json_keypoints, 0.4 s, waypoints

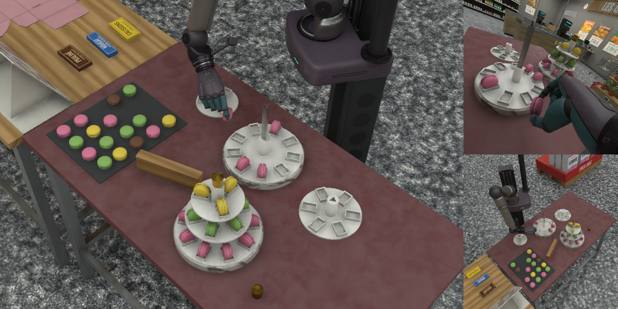R 382 143 90, -26 31 -92, 10 95 29, 22, tips 15 21 124, 15 72 125, 6 45 63, -10 42 56, -22 42 51. Base. Camera 665 1454 1439, -15 -64 -75, -98 22 1
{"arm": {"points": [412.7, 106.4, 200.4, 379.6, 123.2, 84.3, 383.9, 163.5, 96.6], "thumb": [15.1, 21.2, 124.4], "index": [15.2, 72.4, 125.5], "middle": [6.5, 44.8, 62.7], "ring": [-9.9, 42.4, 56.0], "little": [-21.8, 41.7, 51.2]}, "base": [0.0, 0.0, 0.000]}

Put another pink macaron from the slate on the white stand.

{"arm": {"points": [393.4, 159.9, 185.5, 327.3, 158.3, 84.4, 327.8, 185.1, 87.3], "thumb": [15.7, 32.7, 121.8], "index": [16.6, 60.8, 122.8], "middle": [6.5, 44.8, 62.6], "ring": [-10.0, 42.6, 55.7], "little": [-21.1, 40.9, 51.3]}, "base": [0.1, -0.1, 0.000]}
